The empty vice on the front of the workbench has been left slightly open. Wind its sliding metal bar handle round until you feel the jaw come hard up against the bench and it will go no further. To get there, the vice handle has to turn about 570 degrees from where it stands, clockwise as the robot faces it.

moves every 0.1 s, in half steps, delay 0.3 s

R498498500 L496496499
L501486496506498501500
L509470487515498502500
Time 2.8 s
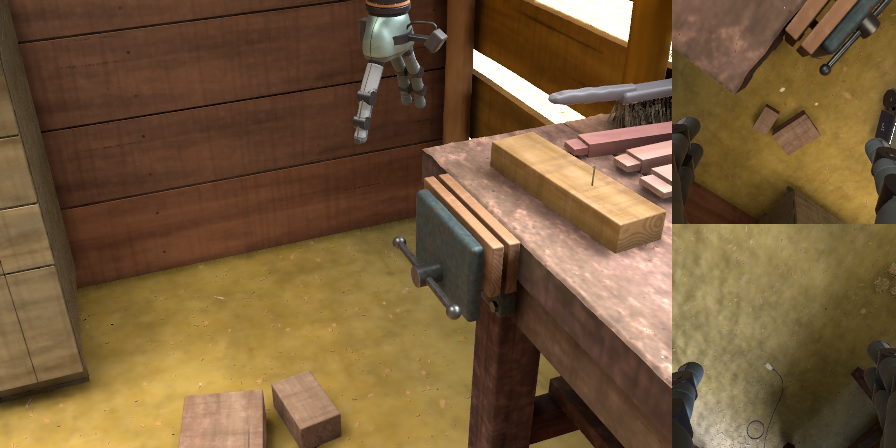C530 R449586236500600500557500582126t500425646i512574647m488574647e385549280 L516606508500600500443500418126t500575645i512426647m488426647e445529477

R496498499 L515458478523498503500
L515454469532498503500
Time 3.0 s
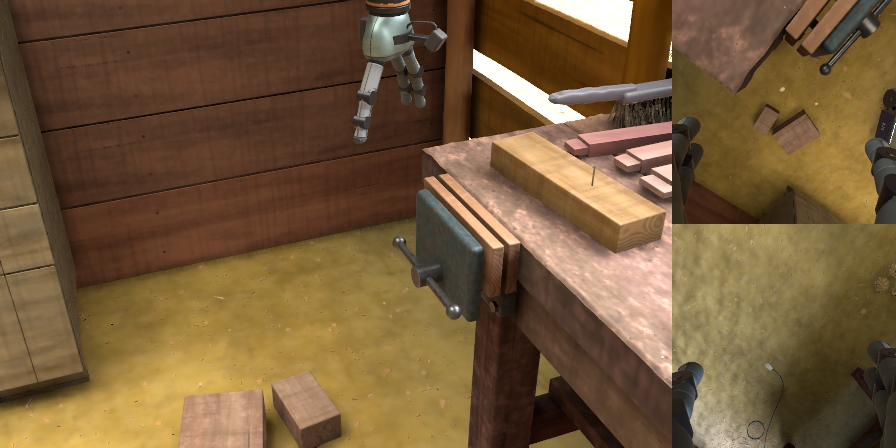C530 R449586236500600500557500582126t500425646i512574647m488574647e386549280 L516606508500600501443500418126t500575645i512426647m488426647e445529477

L509460463535498502500
L504472458535500500500
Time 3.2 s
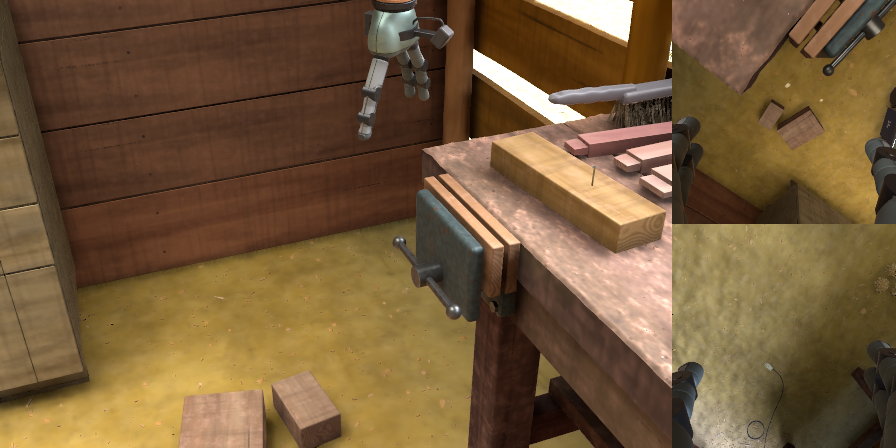C530 R449586237500600500557500582126t500425646i512574647m488574647e386548280 L518603507499600508444506417126t500575645i512426647m488426647e445527478

L499484455534504498500
L493496456532508496500
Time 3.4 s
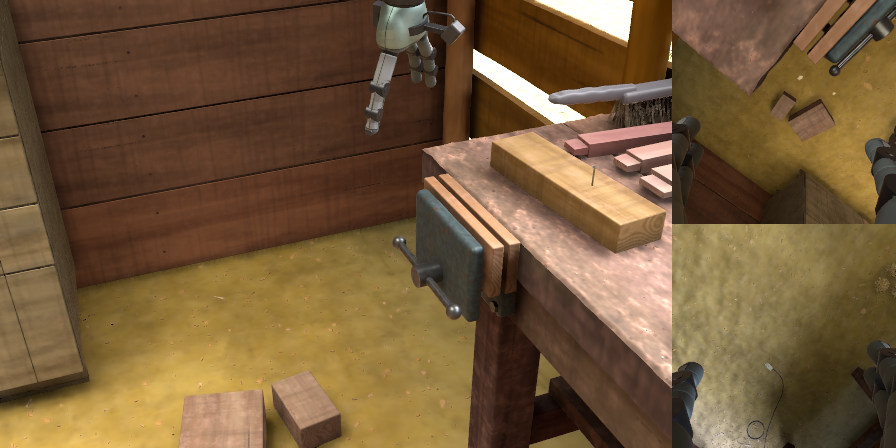C530 R449586236500600500557500582126t500425646i512574647m488574647e385549280 L520598503498598520445516418126t500575645i512426647m488426647e445523479

L487504456532510494500
L483512457529512491500
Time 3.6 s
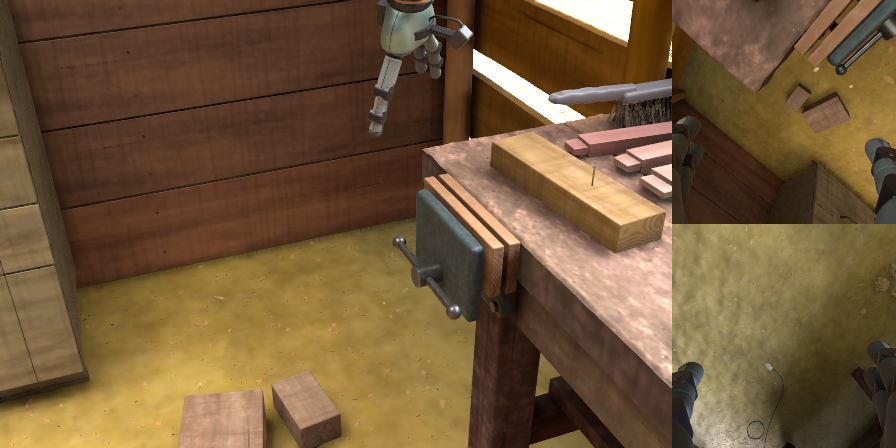C530 R449586236500600500557500582126t500425646i512574647m488574647e385549280 L521596499498594534444527422126t500575645i512426647m488426647e445519480

L481520455528516487500
L479524456525520486500
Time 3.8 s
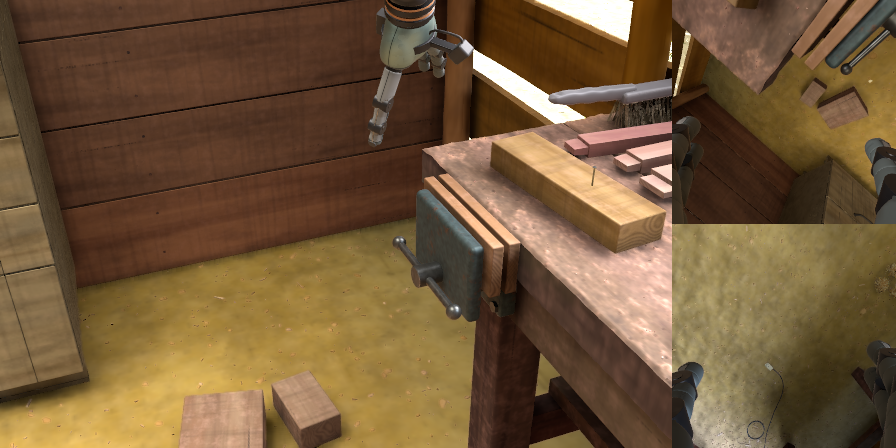C530 R449586236500600500557500582126t500425646i512574647m488574647e386549280 L521596494502589545442538428126t500575645i512426647m488426647e445518480

L477528458520520483500
L477532458518522481500
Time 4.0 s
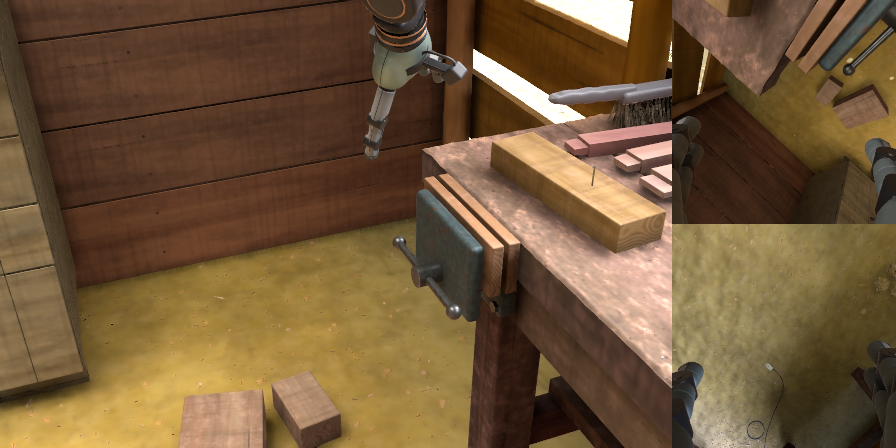C530 R449586236500600500557500582126t500425646i512574647m488574647e386549280 L519598489508583555440548436126t500575645i512426647m488426647e444518480

L479530458513524478500
L479528458511524477500
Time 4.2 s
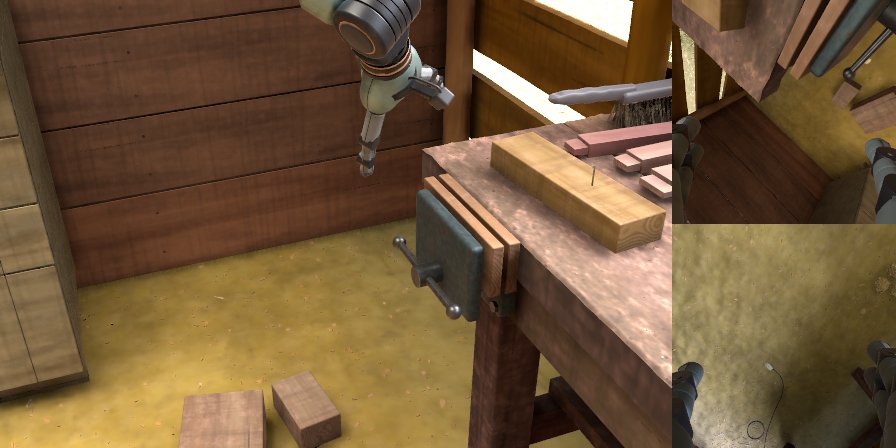C530 R449586236500600500557500582126t500425646i512574647m488574647e385549280 L517601485518577561439557445126t500575645i512426647m488426647e443521481

L480524462508522475500
L483522463508522473500
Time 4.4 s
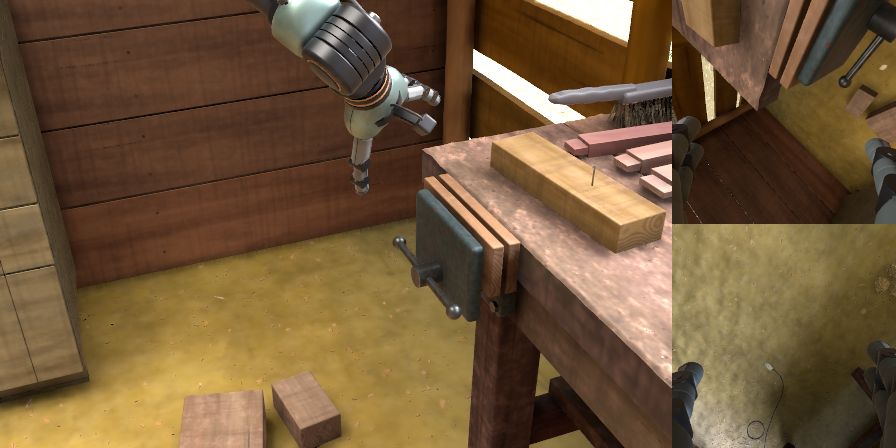C530 R449586236500600500557500582126t500425646i512574647m488574647e385549280 L515605480529572564439565454126t500575645i512426647m488426647e440525482

L481520465508522473500
L482514467507520471500
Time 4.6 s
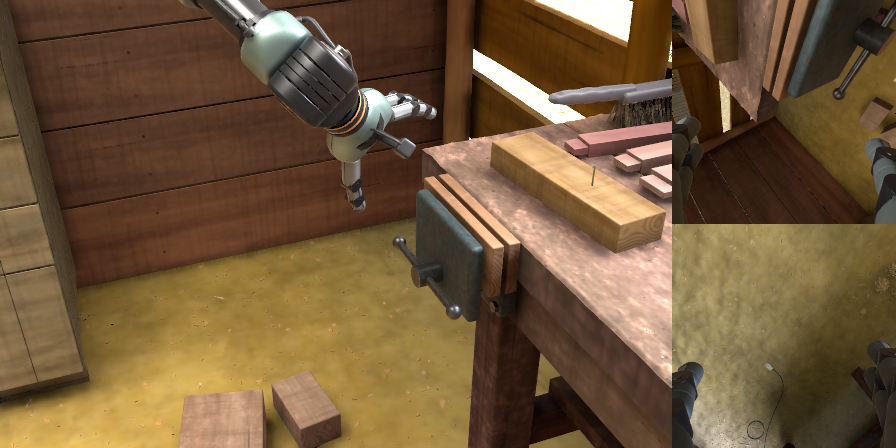C530 R449586236500600500557500582126t500425646i512574647m488574647e386549280 L514608475541566563442572462126t500575645i512426647m488426647e437530483

L480508470507518471500
L480506470507518471500
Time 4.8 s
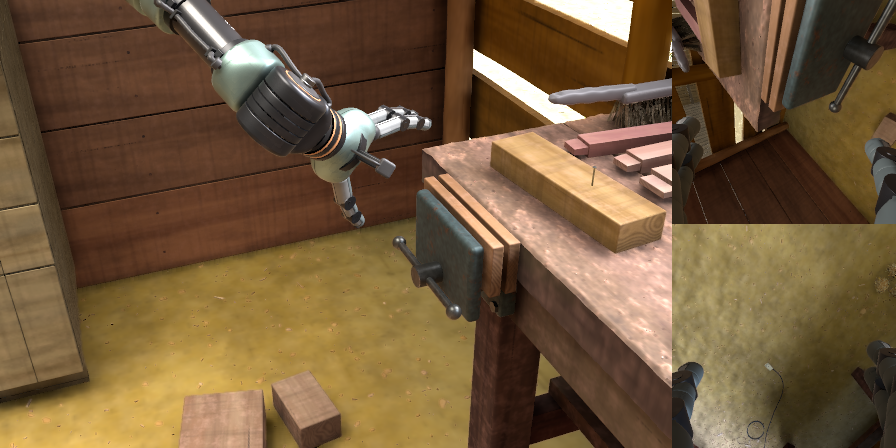C530 R449586236500600500557500582126t500425646i512574647m488574647e386549280 L512611471552560561447579469126t500575645i512426647m488426647e432536484

L478504470509518469500
L476500471511518469500
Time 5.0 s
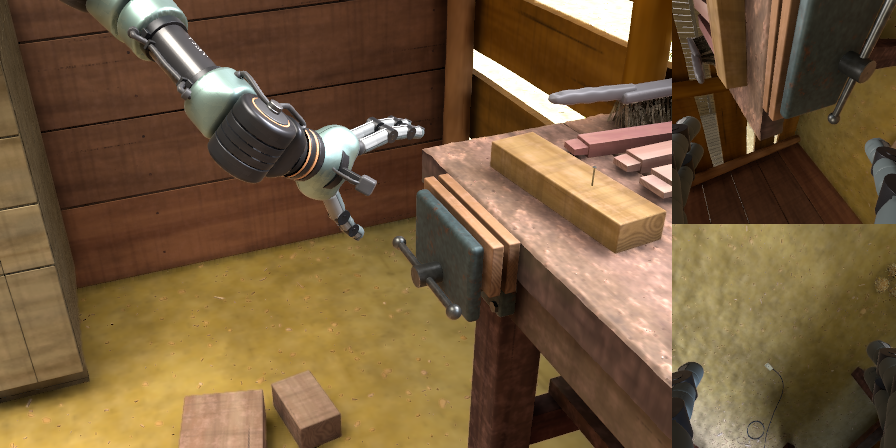C530 R449586236500600500557500582126t500425646i512574647m488574647e386549280 L510612468563552558453585474126t500575645i512426647m488426647e425543484

L474498469511520470500
L473500467512522472500
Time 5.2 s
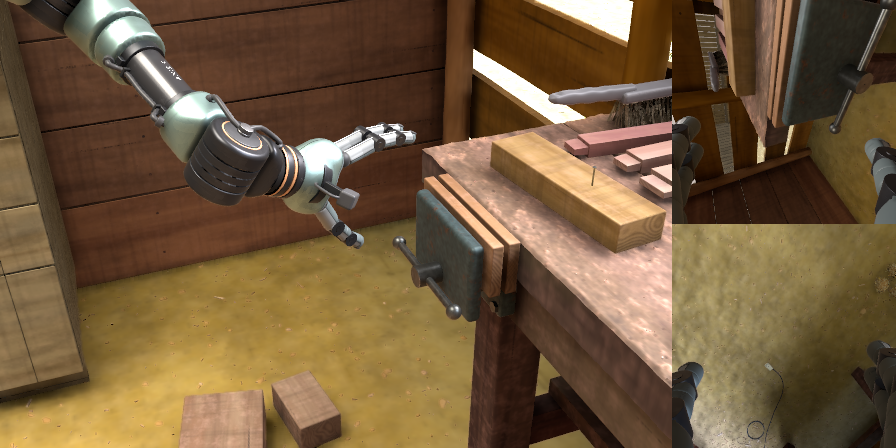C530 R449586236500600500557500582126t500425646i512574647m488574647e386549280 L509613464572543555461590479126t500575645i512426647m488426647e418549483

L472504464511524477500
L470508460509526479500
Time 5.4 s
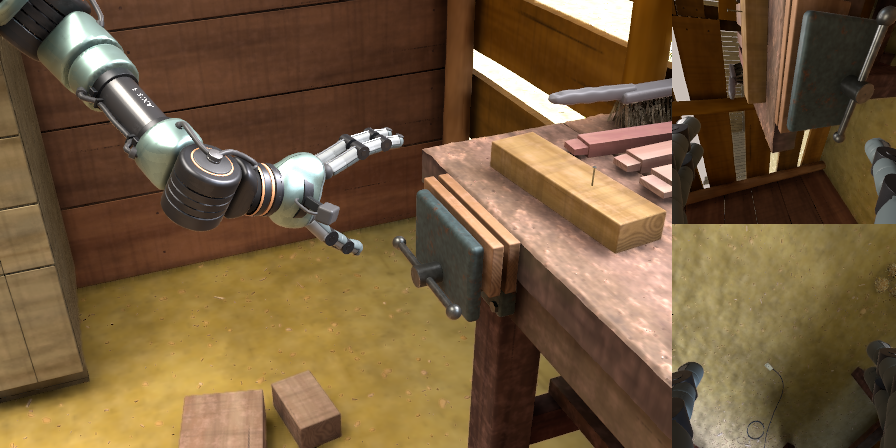C530 R449586236500600500557500582126t500425646i512574647m488574647e386549280 L506613461580533551471595485126t500575645i512426647m488426647e410556481

L472508462508526482500
L477510466507524488500
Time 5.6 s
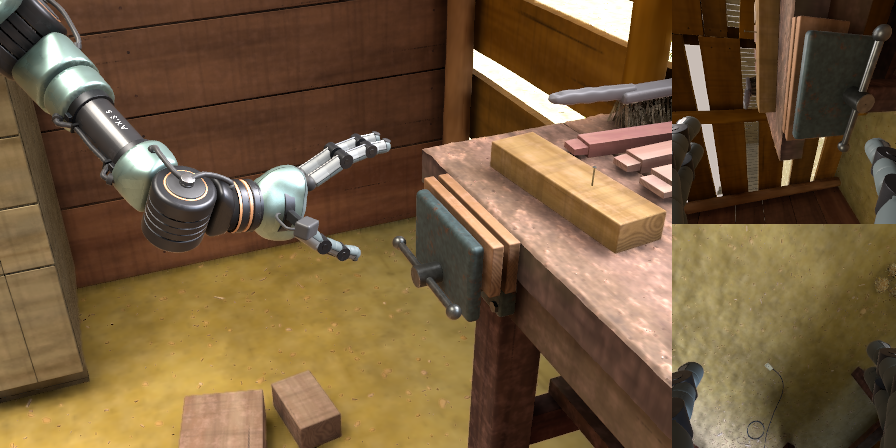C530 R449586236500600500557500582126t500425646i512574647m488574647e386548280 L503613457586523545479597491126t500575645i512426647m488426647e402561478

L486508477505516495500
hold
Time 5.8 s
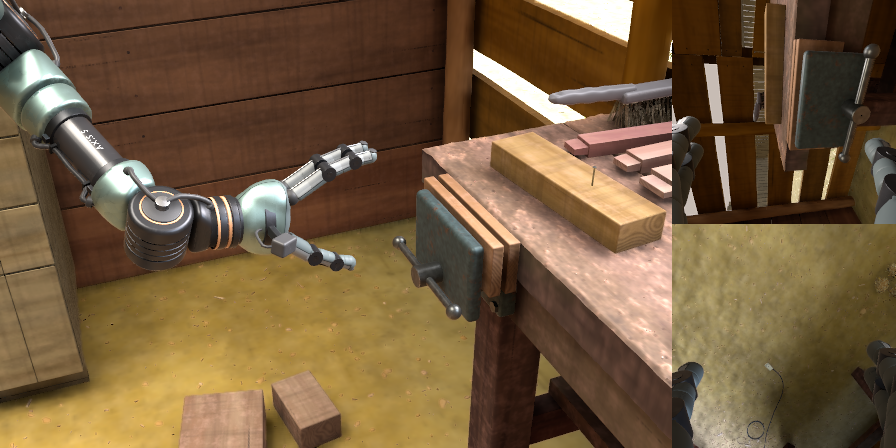C530 R449586236500600500557500582126t500425646i512574647m488574647e386548280 L500614452592515537486599496126t500575645i512426647m488426647e396564475

L498498499
hold
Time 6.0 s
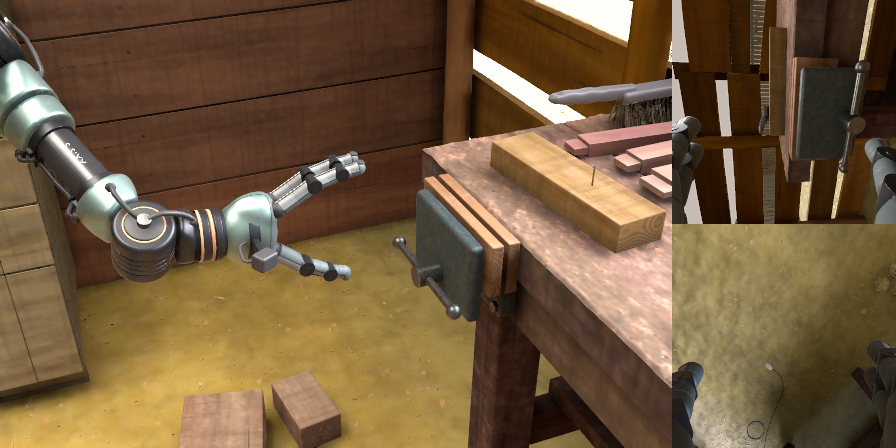C530 R449586236500600500557500582126t500425646i512574647m488574647e386548280 L498615449595511530489599499126t500575645i512426647m488426647e391566474

hold
hold
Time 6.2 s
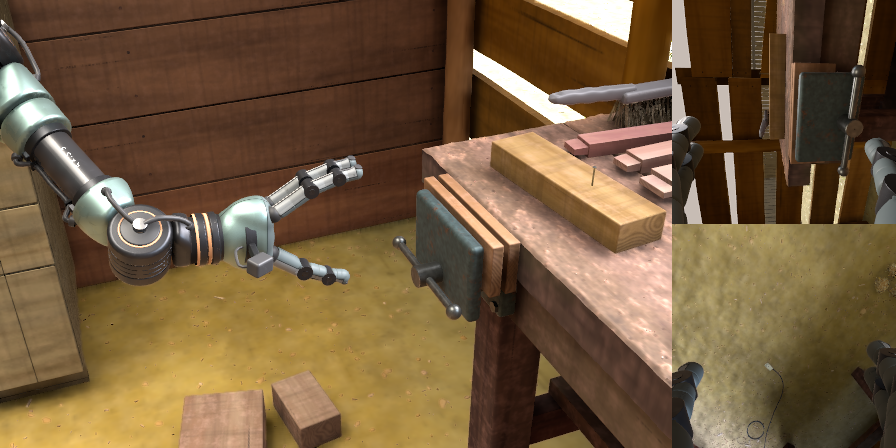C530 R449586236500600500557500582126t500425646i512574647m488574647e386548280 L498616448595510529489599500126t500575645i512426647m488426647e390566473

hold
L498494500
L496494501500500498500
hold
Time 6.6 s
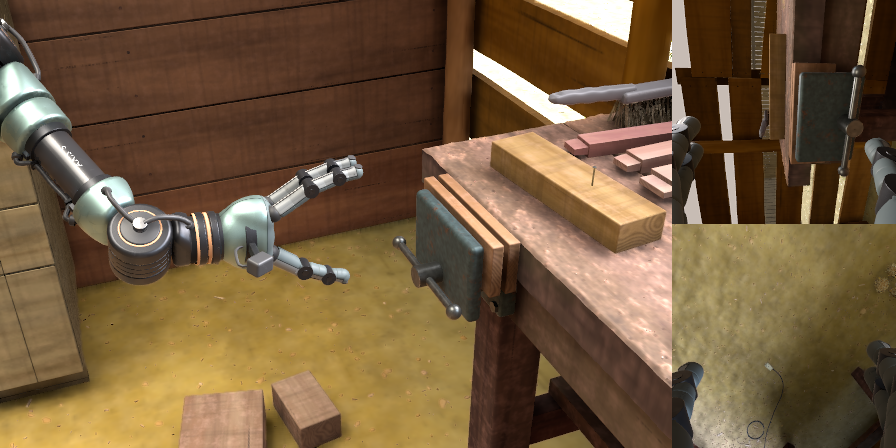C530 R449586236500600500557500582126t500425646i512574647m488574647e386548280 L498616448595510529489599499126t500575645i512426647m488426647e390566473

hold
hold
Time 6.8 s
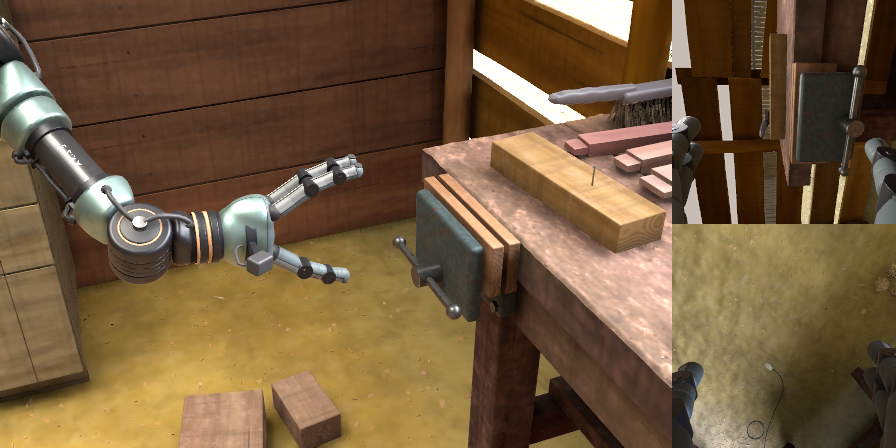C530 R449586236500600500557500582126t500425646i512574647m488574647e386548280 L498615448595510529489599499126t500575645i512426647m488426647e390566473

R498504500 L498504500
R498518500e500516500 L500516500e502520500
R498534500e500534500 L500532500e502536501
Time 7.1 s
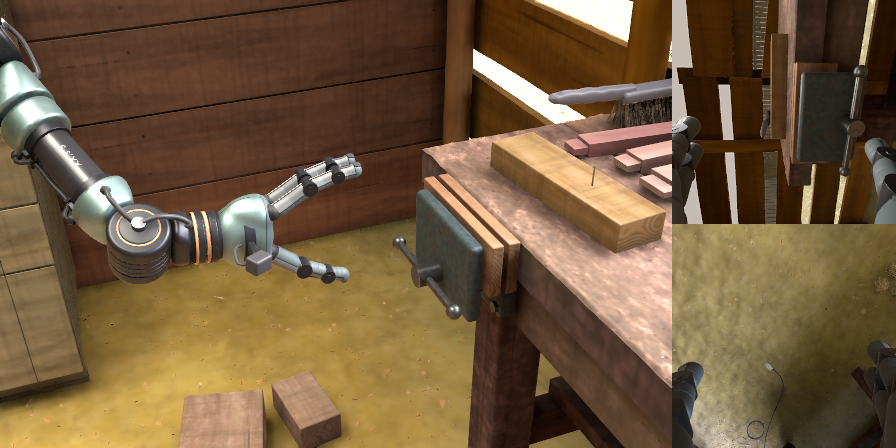C530 R449586236500600500557500582126t500425646i512574647m488574647e386548280 L498615448595510529490599499126t500575645i512426647m488426647e390566473

R498544500e500544500 L500544500e500546498
R498546500e500542500 L498546500e499546494
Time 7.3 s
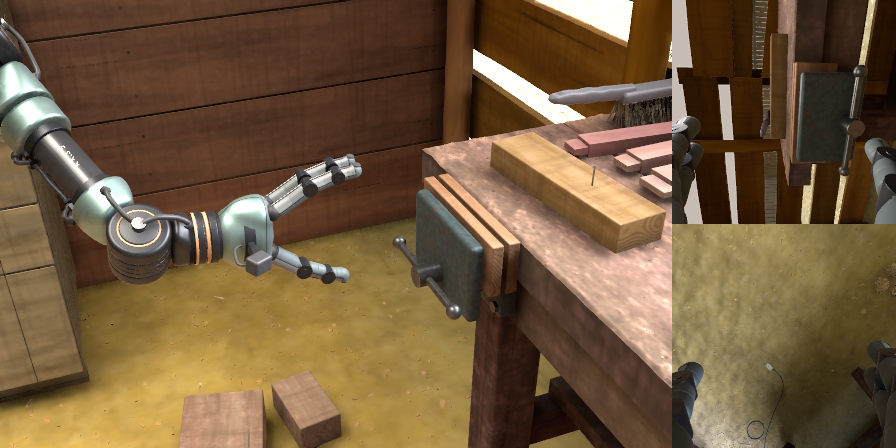C530 R449586236500600500557500582126t500425646i512574647m488574647e386549280 L498616449595510529490599499126t500575645i512426647m488426647e390566473

R498546500e500542500 L498544499e499546494
R498534499e502538500 L498532499e503538503
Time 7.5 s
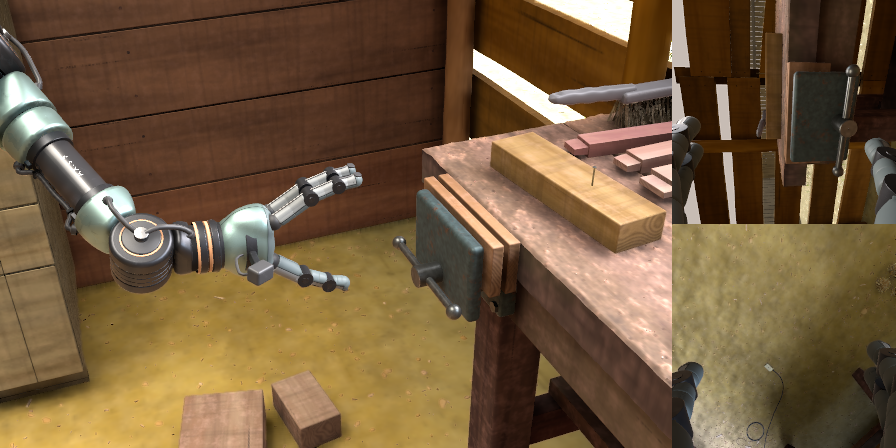C530 R449590236500600500557500582126t500425646i512574647m488574647e386553280 L498620449595510529490599499126t500575645i512426647m488426647e390570473

R498516500e501528498 L498518500e504524509
R498502500
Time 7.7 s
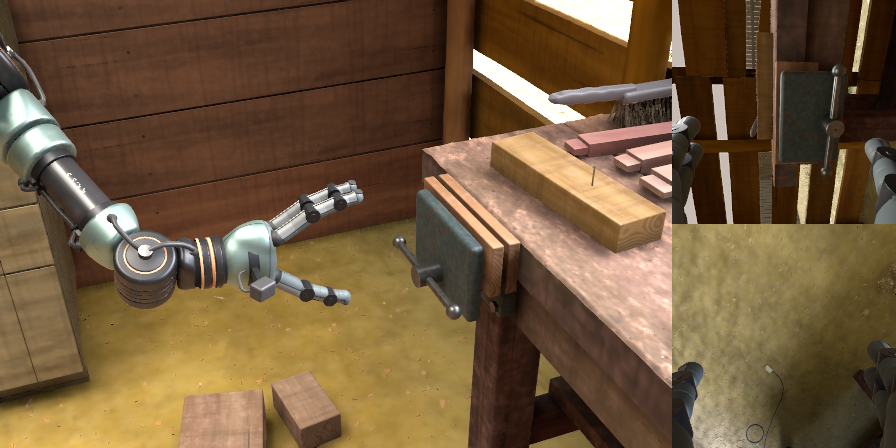C530 R449596236500600500557500582126t500425646i512574647m488574647e385557280 L498625449595510529490599499126t500575645i512426647m488426647e390575472

hold
hold
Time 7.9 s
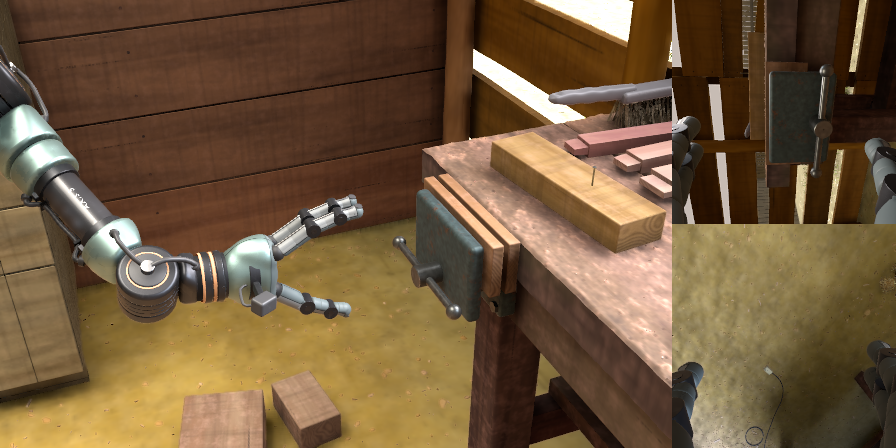C530 R449600236500600500557500582126t500425646i512574647m488574647e386562280 L498629448595510529490599499126t500575645i512426647m488426647e390580473

hold
L500498500
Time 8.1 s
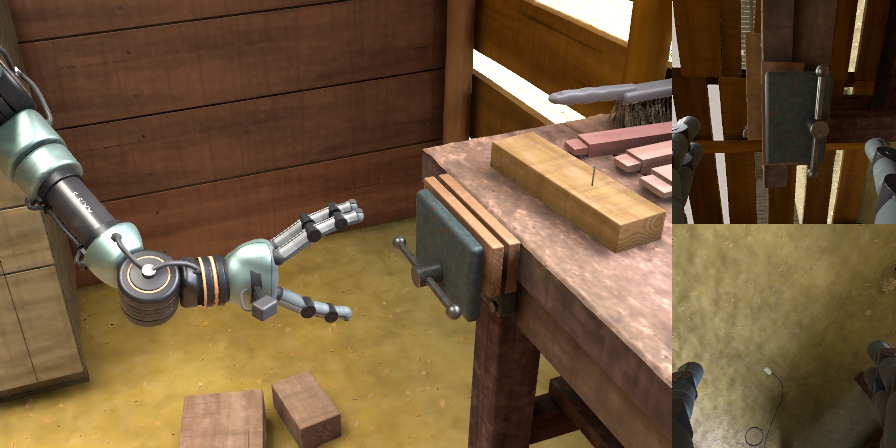C530 R449601236500600500557500582126t500425646i512574647m488574647e386564280 L498630448595510529490599499126t500575645i512426647m488426647e390581474

L507490504505500495500
L515482509511502487500
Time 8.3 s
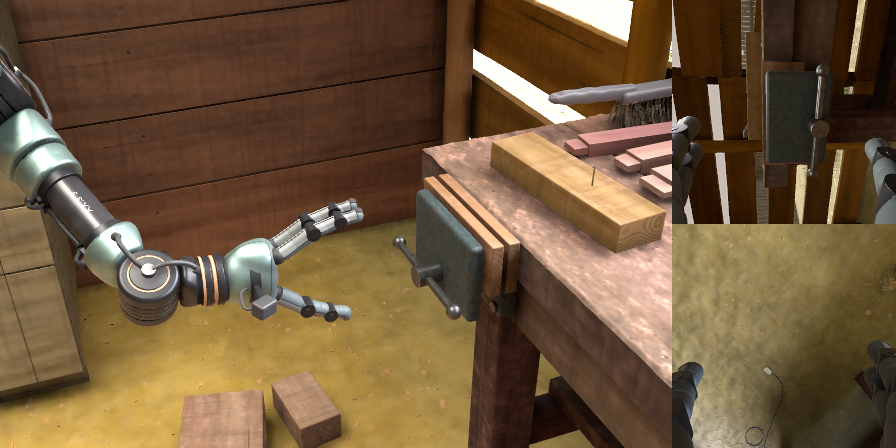C530 R449601236500600500557500582126t500425646i512574647m488574647e386563280 L498630449595510529490599499126t500575645i512426647m488426647e390581474

L524476513516502480500
L531474515517502477500
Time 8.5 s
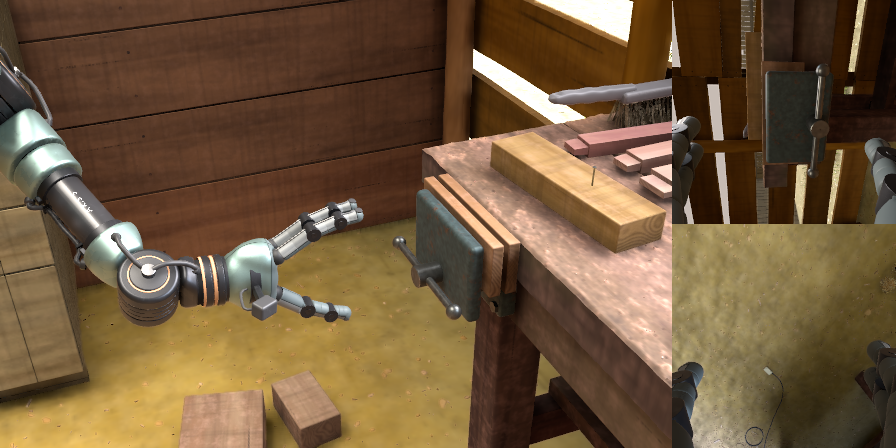C530 R449601236500600500557500582126t500425646i512574647m488574647e386563280 L498630449595510529490599499126t500575645i512426647m488426647e390581473

L537476518519502477500
L542482519521502476500
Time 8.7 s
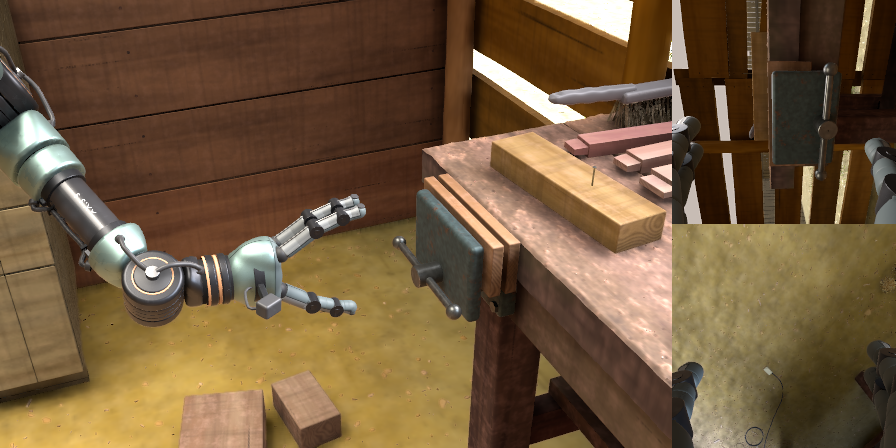C530 R449601236500600500557500582126t500425646i512574647m488574647e386563280 L500628449596504528495600503126t500575645i512426647m488426647e391581473

L546488518519502477500
L547492515516504480500
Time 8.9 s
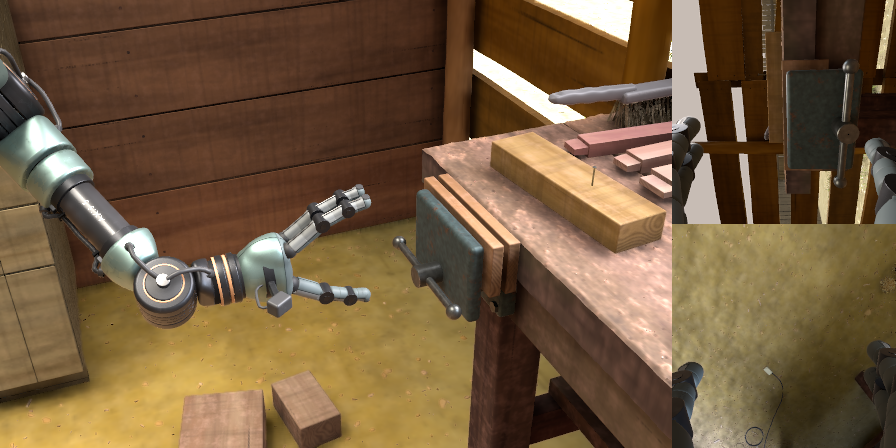C530 R449601236500600500557500582126t500425646i512574647m488574647e386563280 L503625451596494528503600509126t500575645i512426647m488426647e393583472

L543496514509502487500
L533498510503500495500
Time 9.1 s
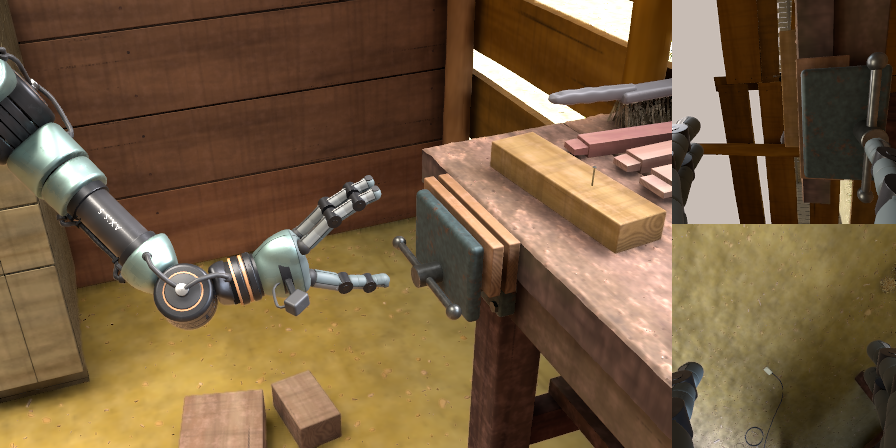C530 R449601236500600500557500582126t500425646i512574647m488574647e386563280 L508623453595483526513598517126t500575645i512426647m488426647e397585469

L528502504
L526508496
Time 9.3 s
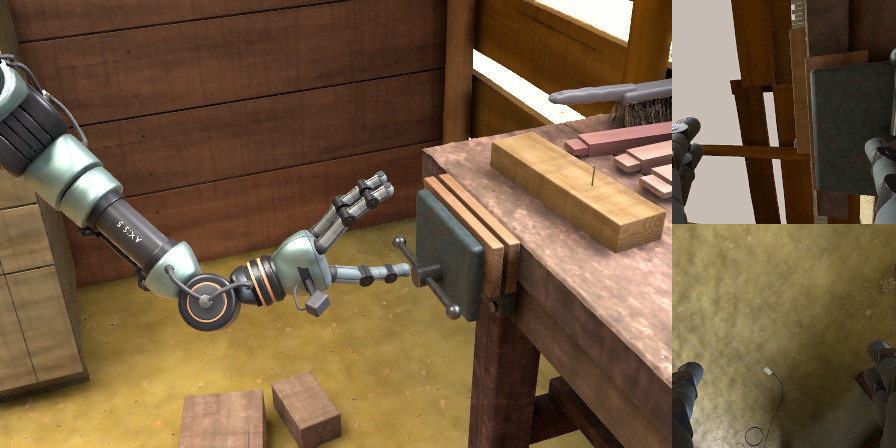C530 R449601236500600500557500582126t500425646i512574647m488574647e386563280 L514622455594474523521595523126t500575645i512426647m488426647e402588466

L518516489
L511522487
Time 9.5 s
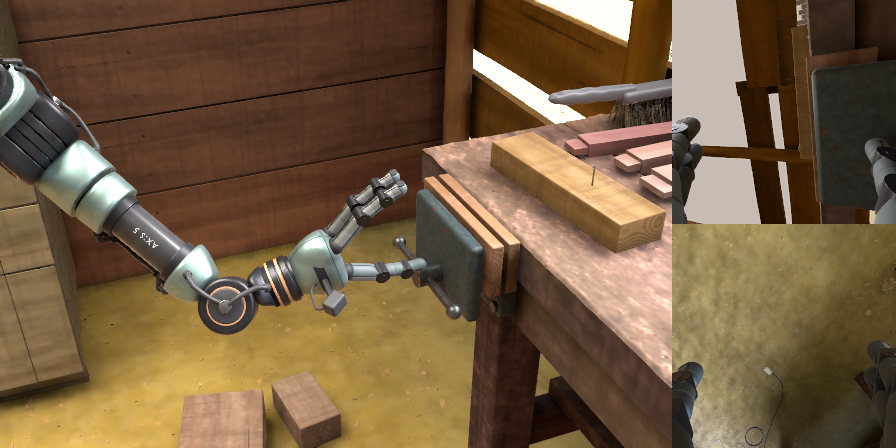C530 R449601236500600500557500582126t500425646i512574647m488574647e386563280 L518622456593472523523594524126t500575645i512426647m488426647e405589464

L506528490
L501534494
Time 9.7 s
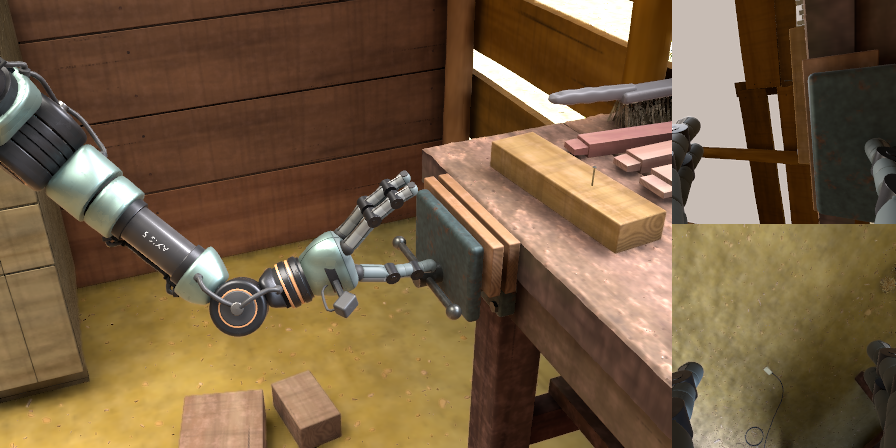C530 R449601236500600500557500582126t500425646i512574647m488574647e386563280 L521623455593471523523594524126t500575645i512426647m488426647e407590461

L497544505
L494546516t500506498
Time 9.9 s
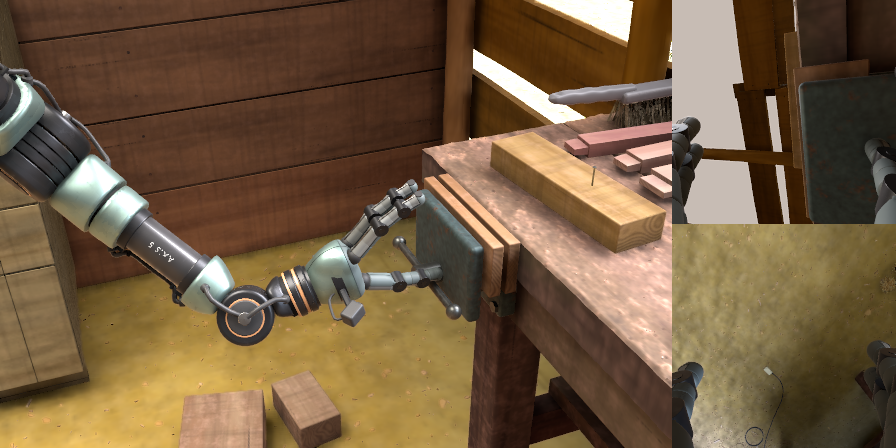C530 R449601236500600500557500582126t500425646i512574647m488574647e386563280 L522626454593472523523594524126t500575645i512426647m488426647e409592458

L489540530t500507497
L483530541t500508497
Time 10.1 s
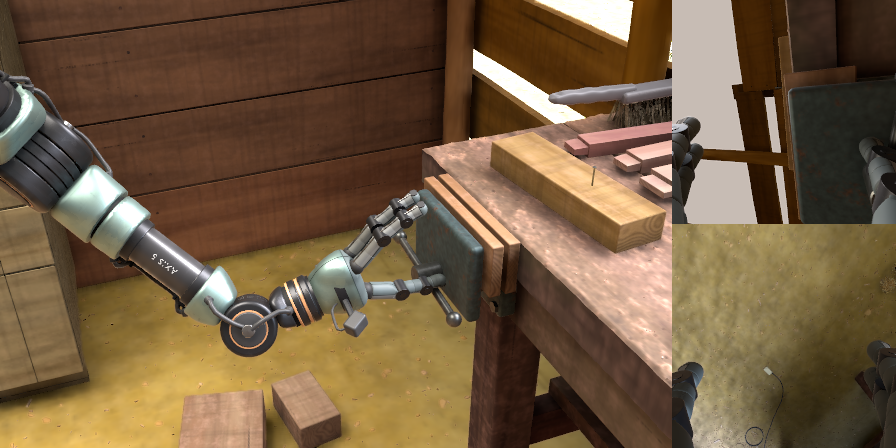C530 R449601236500600500557500582126t500425646i512574647m488574647e386563280 L523629453593471523523594524126t500571647i512426647m488426647e410594454

R496496501 L481512550t500507497
L482494552
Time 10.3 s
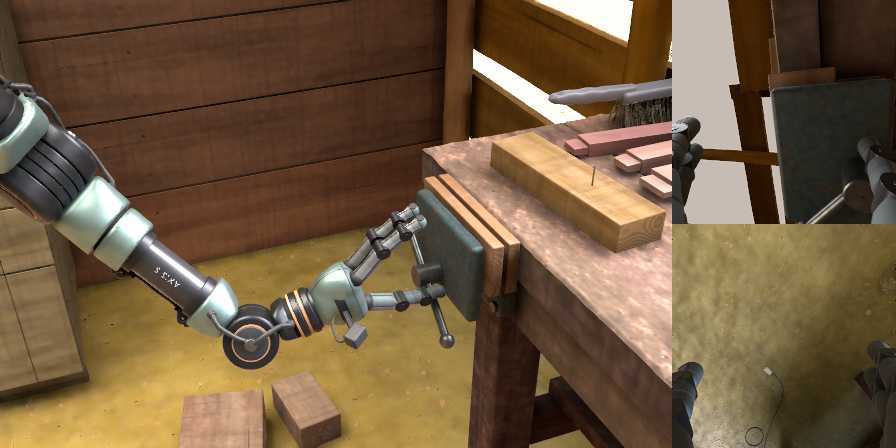C530 R449601236500600500557500582126t500425646i512574647m488574647e386563280 L523634454593471523523594524126t500571647i512426647m488426647e412595450

L481478548
L485464541t500497501
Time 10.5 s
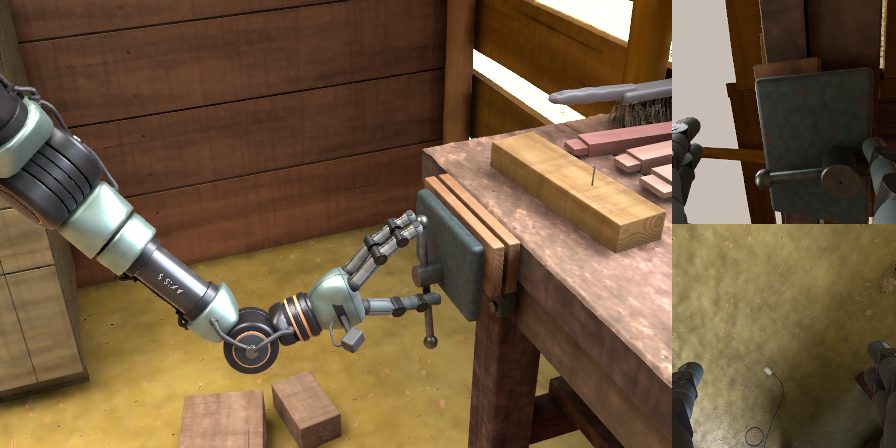C530 R449601236500600500557500582126t500425646i512574647m488574647e386563280 L522638458593472523523594523126t500575646i512426647m488426647e414595449

L490454527t500495502
L495446512t500492503
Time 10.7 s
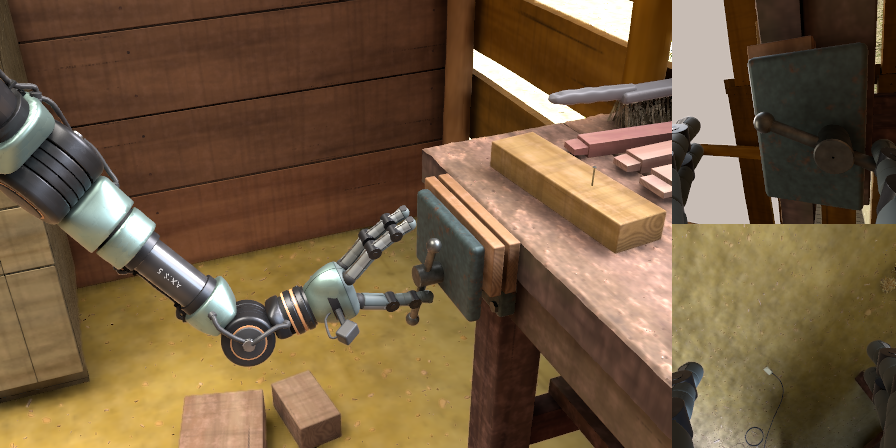C530 R449601236500600500557500582126t500425646i512574647m488574647e386564280 L520638463593472523523595523126t500581643i512426647m488426647e413594451

R498498500 L501444496t500490504
L505448480t500488505
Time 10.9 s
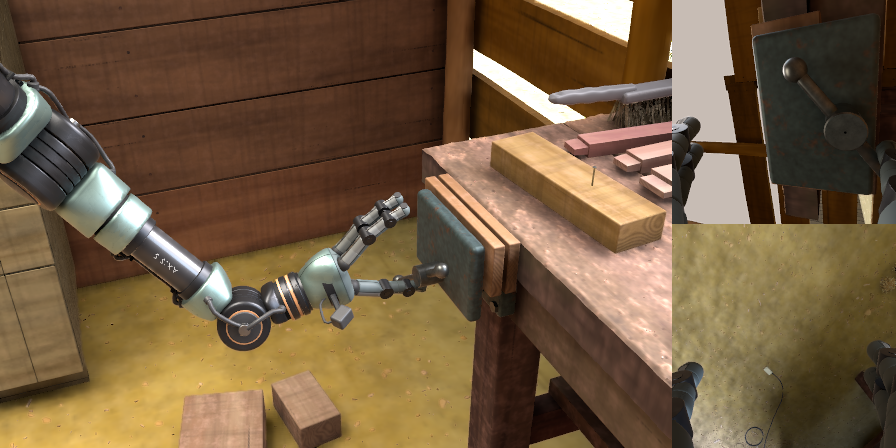C530 R449601236500600500557500582126t500425646i512574647m488574647e386564280 L519635467593472523523595523126t500583642i512426647m488426647e411592457

L510458465t500487506
L512470456t500486506
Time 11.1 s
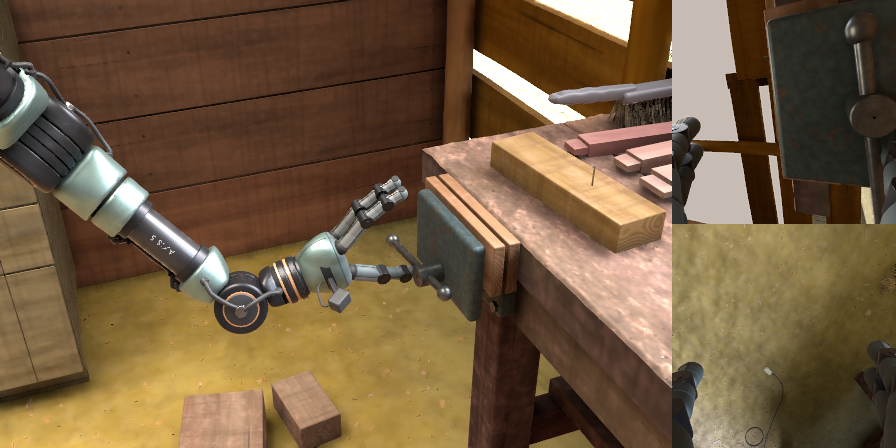C530 R449601236500600500557500582126t500425646i512574647m488574647e386564280 L518630469593472523522595523126t500584641i512426647m488426647e409589462

L515486451t500487506
L516502449t500489504
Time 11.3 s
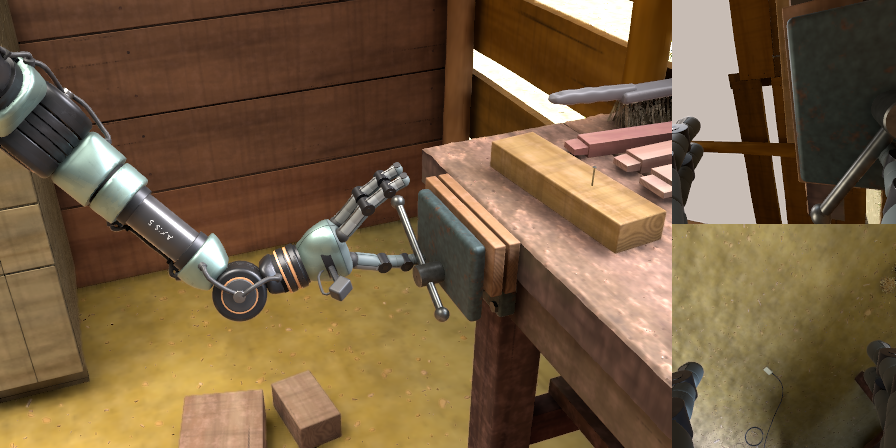C530 R449601237500600500557500582126t500425646i512574647m488574647e386563280 L519625468593472523522595524126t500582642i512426647m488426647e408587466

L514520457
L510534467t500499500
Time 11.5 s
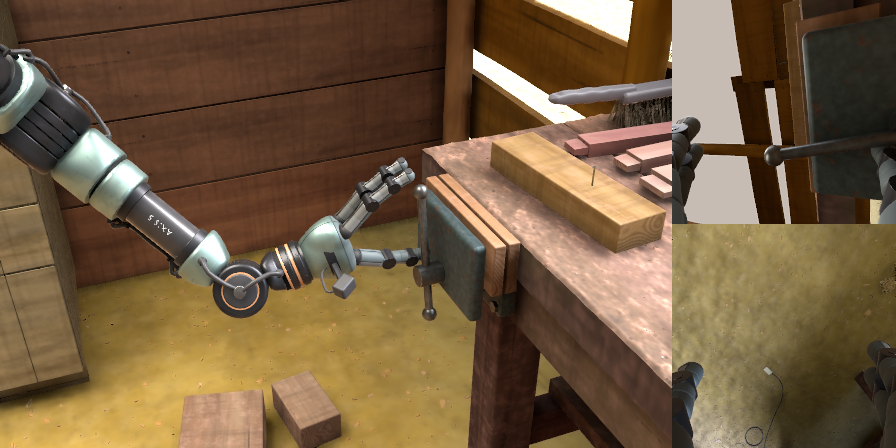C530 R449601237500600500557500582126t500425646i512574647m488574647e386563280 L520623464593472523522594525126t500577644i512426647m488426647e408586466

L506544482t500503499
R498498500 L501548496t500506498
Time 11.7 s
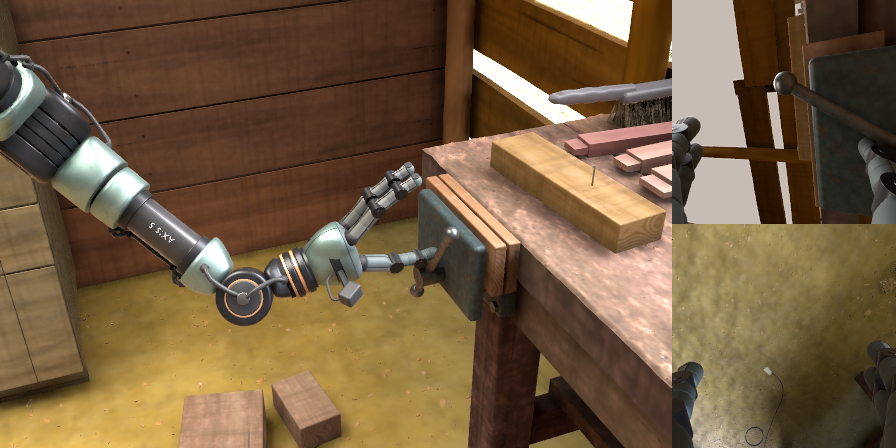C530 R449601236500600500557500582126t500425646i512574647m488574647e386563280 L522622458593472523523594525125t500568648i512426647m488426647e408589463

L495546512t500508498
L489542523t500510497
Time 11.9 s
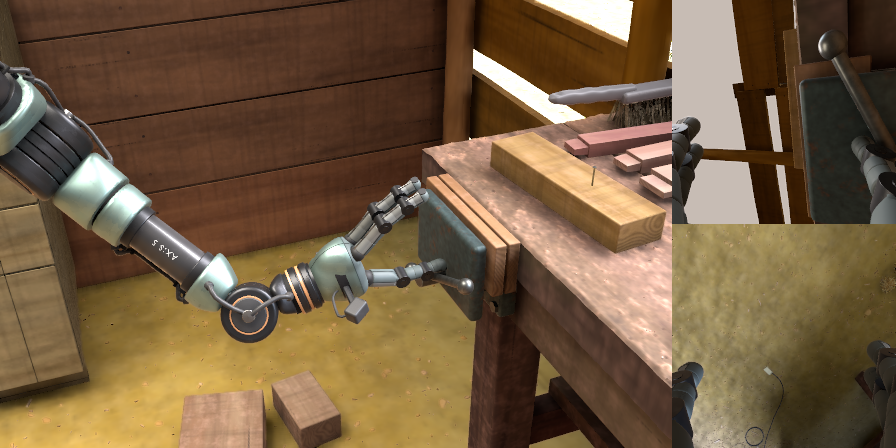C530 R449601236500600500557500582126t500425646i512574647m488574647e386563280 L523626454593471523523594525122t500565649i512426647m488426647e410592457

R496498501 L484536537t500511496
L483528547t500509496
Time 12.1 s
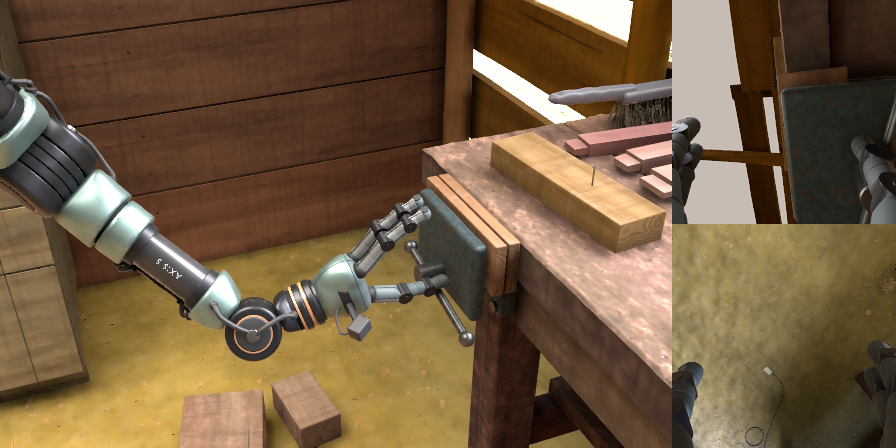C530 R449601236500600500557500582126t500425646i512574647m488574647e386563280 L524631454593471523523594524122t500565649i512426647m488426647e412594452

L481512556t500506497
L479496559
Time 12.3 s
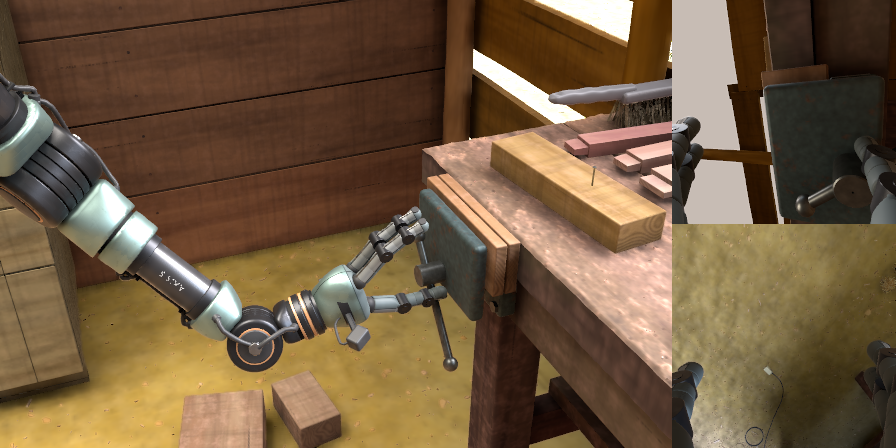C530 R449601236500600500557500582126t500425646i512574647m488574647e386563280 L523636455593471523523594524126t500569648i512426647m488426647e414595449

L478478555
L481462550t500499501
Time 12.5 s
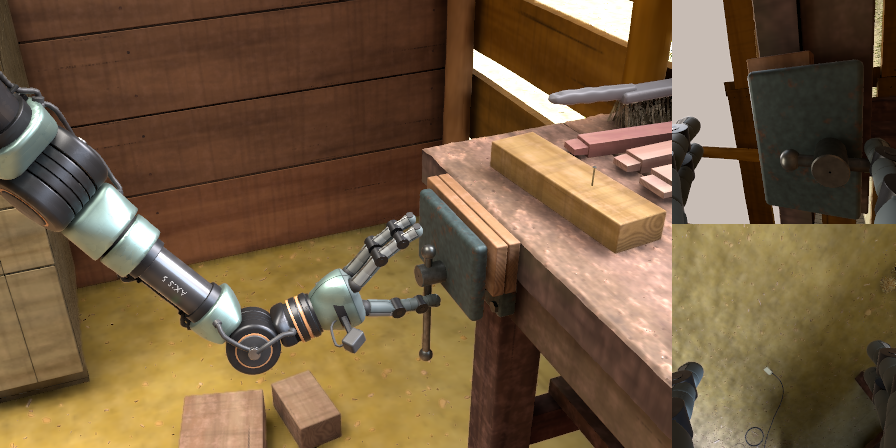C530 R449601236500600500557500582126t500425646i512574647m488574647e386564280 L522640460593472523523595523126t500577645i512426647m488426647e416595447

L488452536t500497502
R498498500 L493446522t500495503
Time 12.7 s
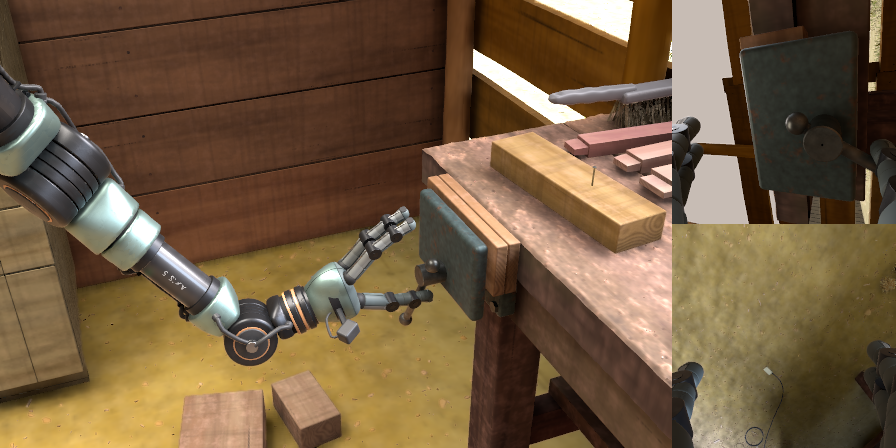C530 R449601236500600500557500582126t500425646i512574647m488574647e386564280 L520640466593472523523595523126t500579644i512426647m488426647e416594450

L498448509t500493503
L502450500t500492504
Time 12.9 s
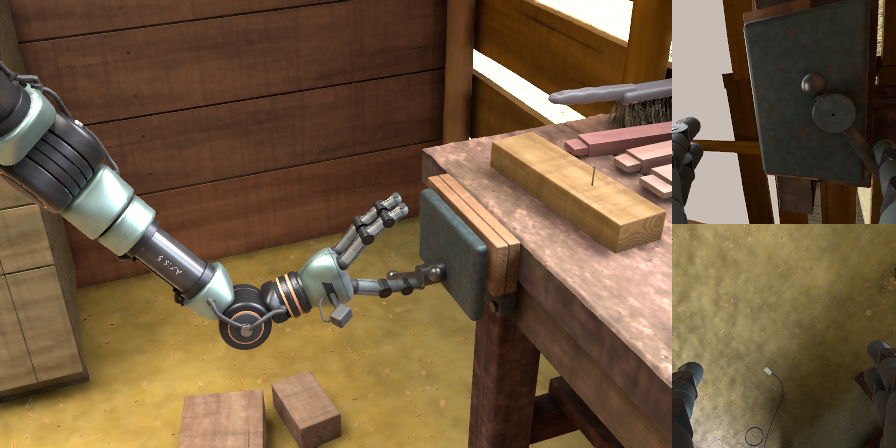C530 R449601236500600500557500582126t500425646i512574647m488574647e386564280 L518637471593472523523595523126t500581643i512426647m488426647e413592456

L504456493t500490504
L503466489t500489504
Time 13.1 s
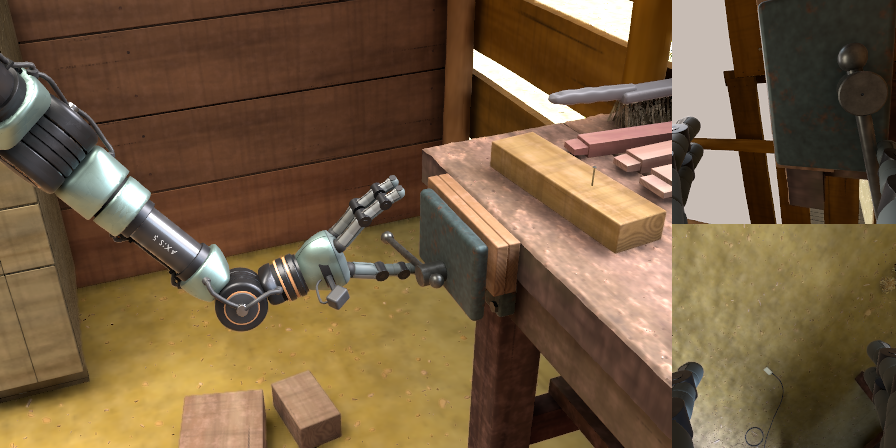C530 R449601236500600500557500582126t500425646i512574647m488574647e386564280 L518632473593473523522595522126t500582643i512426647m488426647e410589462

L503472489t500489504
L503474487t500487505
